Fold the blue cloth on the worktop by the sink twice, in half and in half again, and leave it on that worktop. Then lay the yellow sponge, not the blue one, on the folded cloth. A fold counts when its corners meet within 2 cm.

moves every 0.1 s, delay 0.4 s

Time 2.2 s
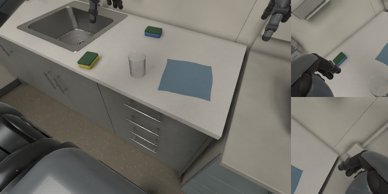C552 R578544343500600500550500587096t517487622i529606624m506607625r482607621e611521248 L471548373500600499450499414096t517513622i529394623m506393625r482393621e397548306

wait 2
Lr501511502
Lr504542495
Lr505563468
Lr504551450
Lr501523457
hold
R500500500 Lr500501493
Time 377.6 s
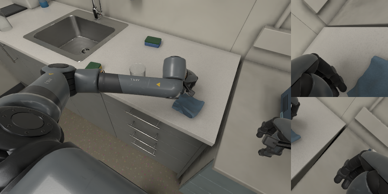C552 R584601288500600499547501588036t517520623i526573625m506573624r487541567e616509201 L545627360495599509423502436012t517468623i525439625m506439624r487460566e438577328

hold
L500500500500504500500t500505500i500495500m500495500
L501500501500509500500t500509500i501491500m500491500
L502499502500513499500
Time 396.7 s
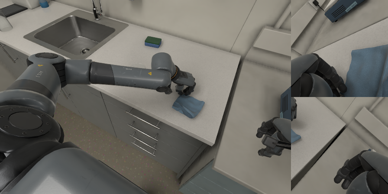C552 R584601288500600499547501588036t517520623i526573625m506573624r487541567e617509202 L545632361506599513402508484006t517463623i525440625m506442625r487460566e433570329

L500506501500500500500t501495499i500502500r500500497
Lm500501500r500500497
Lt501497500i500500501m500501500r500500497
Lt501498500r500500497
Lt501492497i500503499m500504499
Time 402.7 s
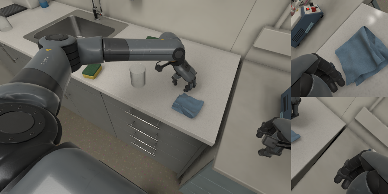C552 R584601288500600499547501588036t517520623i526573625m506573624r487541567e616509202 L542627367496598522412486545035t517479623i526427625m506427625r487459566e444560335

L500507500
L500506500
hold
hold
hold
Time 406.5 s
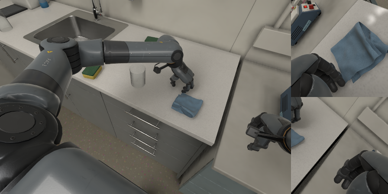C552 R575603295499600497549504587036t517520623i526573625m506573624r487541567e613505223 L541631368496598522411487545035t516479623i526427625m506427625r487459566e444561335

R468509527498502502500
R468509527498502502500
R468509527498502502500
R469511527498502501500 Li500499501
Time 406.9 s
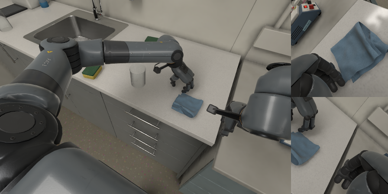C552 R560607307496600492552509585036t517520623i526573625m506573624r487541567e604505246 L541631368496598521411487545035t516479623i526427624m506427625r487459566e444561335

R470515526
R471518525500501501500
R475519522
R479518520
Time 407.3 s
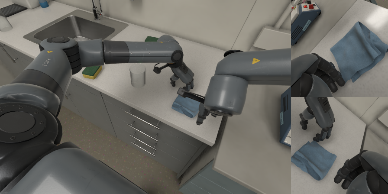C552 R546611319493599489555513582036t517520623i526573625m506573624r487541567e594511262 L541631368496598521411487545035t516479623i526427624m506427625r487459566e444561335

R483514516
R488510511
R494506506
hold
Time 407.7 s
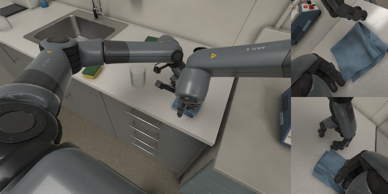C552 R534619329492599487556515581036t517520623i526573625m506573624r487541567e584520273 L541631368496598521411487545035t516479623i526427625m506427625r487459566e444561335

R500500500
hold
hold
hold
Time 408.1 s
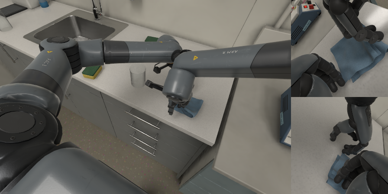C552 R529623333492599488556514582036t517520623i526573625m506573624r487541567e581523275 L541631368496598521411487545035t516479623i526427625m506427625r487459566e444561335

R500500501
R500500502
hold
hold
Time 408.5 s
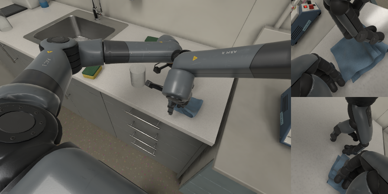C552 R529623333492599488556514582036t517520623i526573625m506573624r487541567e581523275 L541631368496598521411487545035t516479623i526427625m506427625r487459566e444561335

hold
R500505500
R501510500
R501511501 Li500498501
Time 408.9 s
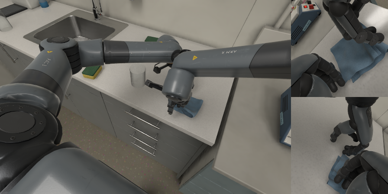C552 R529623334492599488556514582036t517520623i526573625m506573624r487541567e580523275 L541631368496598521411487545035t516479623i526427625m506427625r487459566e444561335

R500510501
R500509500
R500507500 Li500498500
hold
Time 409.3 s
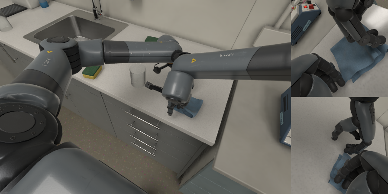C552 R529626334492599488556514582036t517520623i526573625m506573624r487541567e580525276 L541631368496598521411487545035t516479623i526427625m506427625r487459566e444561335

hold
hold
R500501500
R500502500 Li500498500
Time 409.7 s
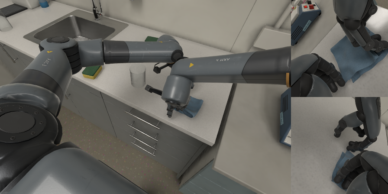C552 R529629334492599488556514582036t517520623i526573625m506573624r487541567e579527277 L541631368496598521411487545035t516479623i526427625m506427625r487459566e444561335

R500503500
R500504500
R500504499
R500504499
R500504499
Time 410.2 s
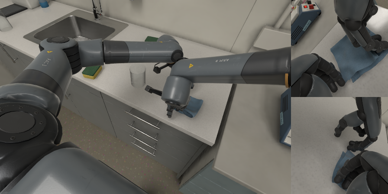C552 R529630334492599488556514582036t517520623i526573625m506573624r487541567e579528277 L541631368496598521411487545036t516479623i526427625m506427625r487459566e444561335

hold
hold
hold
R499504499
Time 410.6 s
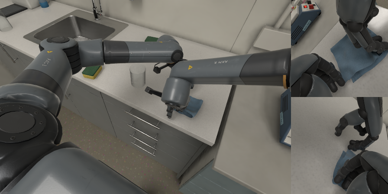C552 R529631334492599489556514582036t517520623i526573624m506573624r487541567e579528277 L541631369496598522411487545036t516479623i526427625m506427625r487459566e444561335

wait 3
R499502499i500501501
R499499498i500502501
R498496497
R498493497
R499494498i500500499
Ri500499499
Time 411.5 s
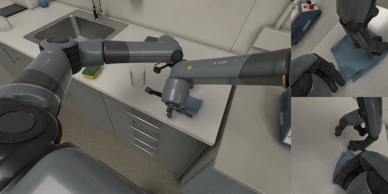C552 R529631334492599489556514582036t517520623i526573625m506573624r487541567e579528277 L541631369496598522411487544036t516479623i526427624m506427625r487459566e444561335

hold
Li500499501
R500500500t500497500i500503500m500503500
R499499498502499499500t500491500i501509500m500509500
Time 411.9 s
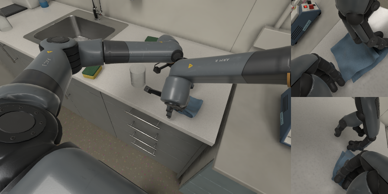C552 R528628332492599488556514582036t517520623i526574625m506573624r487541567e579526277 L541631368496598521411487545036t516479623i526427624m506427625r487459566e444561335

R498497496504499498500t500486500i501514500m500514500
R497496494505499498500t500483500i502516500m500517500
R496496493505499498500t500483500i501516500m500517500 Li500498500
R495498492505499497500t500485500i502517500m500517500
R495501492505499497500t500488499m500512500
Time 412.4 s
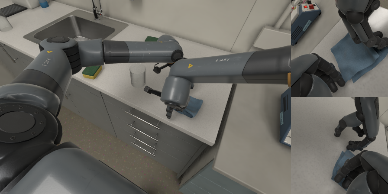C552 R528628332493599490555512582047t517515624i526579624m506579625r487541567e579525277 L541631368496598521411487545035t516479623i526427625m506427625r487459566e444561335

R495502493505500497500t500493499
R496503494504500498500i500501500
R496503495503500498500
R497502496
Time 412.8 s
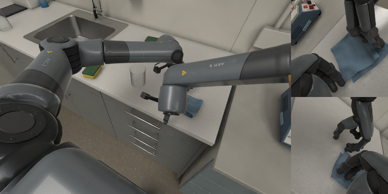C552 R526627329497600498555503584091t517494624i529602624m506601625r487541567e576522277 L541631368496598521411487545035t516479623i526427625m506427625r487459566e444561335

Li500498500
hold
hold
hold
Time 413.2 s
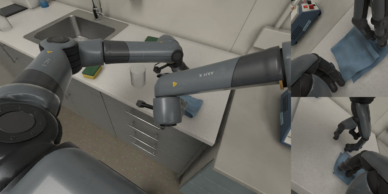C552 R525628326500600504555497584096t517489623i529604624m506605625r487541567e572522278 L541631368496598521411487545035t516479623i526427625m506427625r487459566e444561335

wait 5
R501504500
R501507499
R501507499
R500506500
R500504500
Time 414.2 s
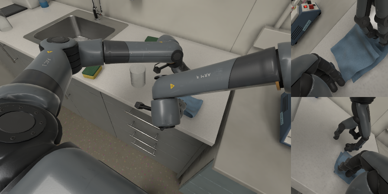C552 R525628326500600504555497584096t517489623i529604624m506605625r487541567e572522278 L541631368496598521411487545036t516479623i526427624m506427625r487459566e444561335

hold
hold
Li500499501
R500501500
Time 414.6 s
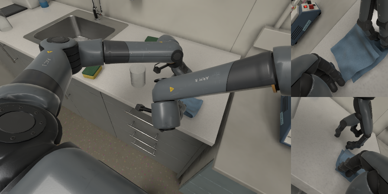C552 R525631326500600504555497584096t517489623i529604624m506605625r487541567e572524279 L541631368496598521411487545036t516479623i526427624m506427625r487459566e444561335

R500503500
R500504501
R501504501 Li500498500
R501504500
R500504500500500500500
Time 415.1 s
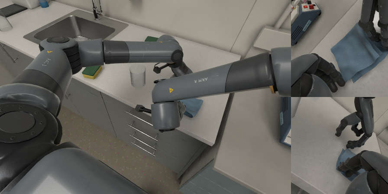C552 R525632326500600504555497584096t517489623i529604624m506605625r487541567e572524279 L541631368496598521411487545035t516479623i526427625m506427625r487459566e444561335

R500504500
hold
hold
hold
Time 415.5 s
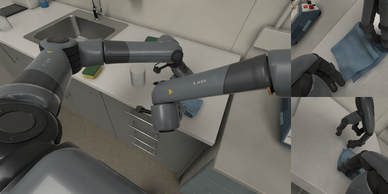C552 R525633326501600505555495584096t517489623i529604624m506605624r487541567e571525279 L541631369496598522411487544036t516479623i526427625m506427625r487459566e444562335

hold
R500504500
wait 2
R500504500498500500500
R500504500497500499500 Li500499500
hold
Rm500499501
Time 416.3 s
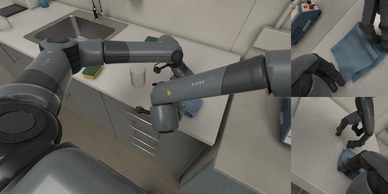C552 R525633326502600505555495583096t517489623i529604624m506605624r487541567e571525280 L541631369496598522411487544036t516479623i526427625m506427625r487459566e444562335

hold
R501504500
hold
Ri500501500
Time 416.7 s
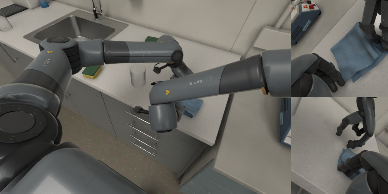C552 R525633326504600504555494584096t517489623i529604624m506606624r487541567e570525280 L541631369496598522411487544036t516479623i526427625m506427625r487459566e444562335

hold
Rm500499502
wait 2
Rm500498501 L499502501
Ri500501500 L498502500
L497502500i500499500
Rm500498500 L497502501
L497502501500500501500
L497502501
L496503500
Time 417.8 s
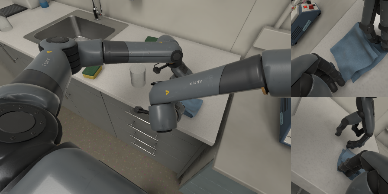C552 R525633326504600505555494584096t517489623i529604624m506606625r487541567e570525280 L540631368496598522411487545036t516479623i526427625m506427625r487459566e443561335

hold
hold
L499502501
Ri500499500m500497501 Li500501500
